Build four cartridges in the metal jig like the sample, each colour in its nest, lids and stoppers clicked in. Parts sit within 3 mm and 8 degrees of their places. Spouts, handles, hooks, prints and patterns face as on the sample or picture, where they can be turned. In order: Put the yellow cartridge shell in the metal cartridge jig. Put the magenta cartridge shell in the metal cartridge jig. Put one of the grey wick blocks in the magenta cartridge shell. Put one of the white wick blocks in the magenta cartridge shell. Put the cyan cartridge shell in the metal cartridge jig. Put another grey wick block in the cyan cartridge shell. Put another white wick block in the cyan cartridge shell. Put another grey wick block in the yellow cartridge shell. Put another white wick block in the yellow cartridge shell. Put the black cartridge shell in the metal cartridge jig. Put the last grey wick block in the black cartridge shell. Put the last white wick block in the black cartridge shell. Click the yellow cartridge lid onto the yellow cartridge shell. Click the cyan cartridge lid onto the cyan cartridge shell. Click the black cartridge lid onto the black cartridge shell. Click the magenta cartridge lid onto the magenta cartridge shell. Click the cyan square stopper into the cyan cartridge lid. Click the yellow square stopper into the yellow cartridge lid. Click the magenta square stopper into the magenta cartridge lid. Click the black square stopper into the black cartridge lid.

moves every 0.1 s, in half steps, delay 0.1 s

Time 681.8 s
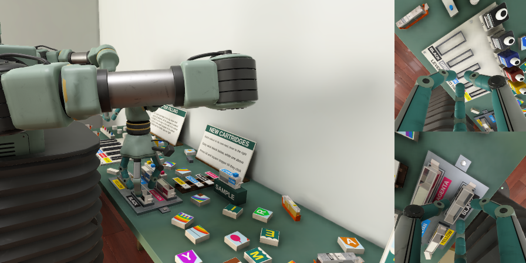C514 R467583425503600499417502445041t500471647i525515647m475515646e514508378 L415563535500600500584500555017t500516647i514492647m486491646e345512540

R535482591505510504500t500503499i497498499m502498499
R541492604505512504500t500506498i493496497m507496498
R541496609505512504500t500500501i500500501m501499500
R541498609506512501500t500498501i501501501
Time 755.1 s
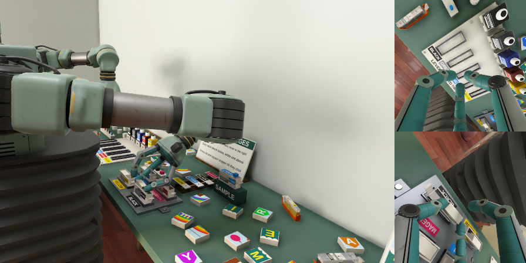C514 R466581429432559456428461558048t500466646i523513644m470518647e512528387 L415563535500600500584500555017t500516647i514492647m486491646e345512540

R499496496m498500500
R499494496t500495501
R499492496
R498488497i501501500
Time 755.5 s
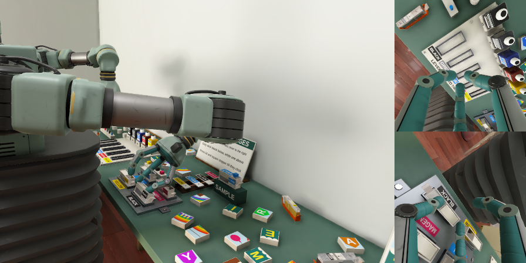C514 R466581429432559456428461558057t500460647i530517646m469518647e512528387 L415563535500600500584500555017t500516647i514492647m486491646e345512540

R498482497t500499500
R498478497
R498482497505500494500t500504500
R498488497509498486500t500506500
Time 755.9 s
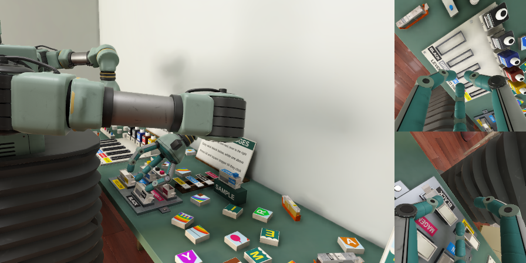C514 R466579429432559456428461558060t500458647i531518646m469518647e512526387 L415563535500600500584500555017t500516647i514492647m486491646e345512540

R498492497514498479500
R498494497518498474500t500504499i497498500m504498500
R498496497520500470500t500511499i490494500m510494500
R498496497522500469500t500513500m510494500
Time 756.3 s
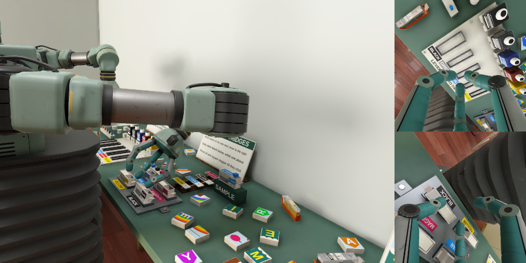C514 R466578429440569460424465554055t500464647i531518646m469518647e513523384 L415563535500600500584500555017t500516647i514492647m486491646e345512540

R498496497522500469500t500512500i490494500m510495500
R498496497520498470500t500505500i496498500m505497500
R496498495520498470500t500501500i499500500m501499500
R498498497520498470500t500504499i496498498m504497498
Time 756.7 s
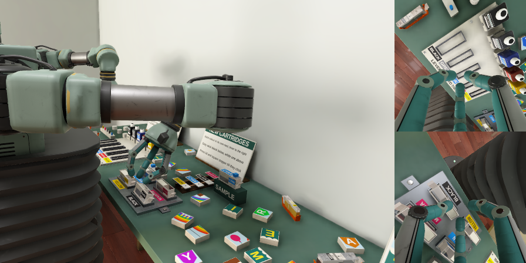C514 R466578429457586471417475549030t500477647i520512646m480511647e514518380 L415563535500600500584500555017t500516647i514492647m486491646e345512540

R496498495522500469500t500502500i498499500m501499500
R496496495522500469500t500503499i496498499m504498499
R496496495522500469500t500502499i497498499m504498499
R496498495521498472500t500499501i501500501m499501501
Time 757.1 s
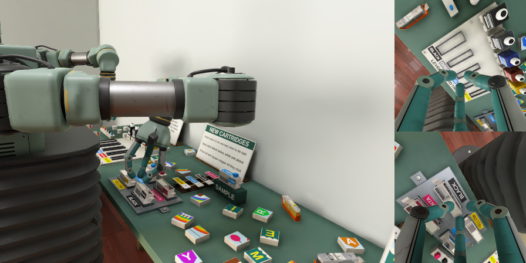C514 R466578429475595483413485546024t500480646i517510646m483510646e515515378 L415563535500600500584500555017t500516647i514492647m486491646e345512540

R496498495521498472500
R498498497520498473500t500498501m497502501
R498498497516500475500
R498498497513500480500
